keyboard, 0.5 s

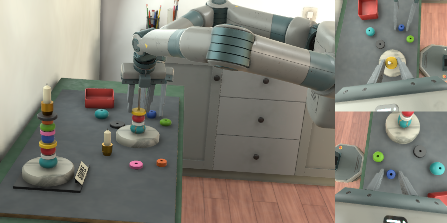R -15 713 1850, -3 92 -39, -100 0 9, 53. L -55 622 1654, -8 92 38, 98 0 19, 45. Camera 743, 2 36 93, 100 -6 0

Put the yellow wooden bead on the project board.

R> r4 L> d1 r102 s4 x6
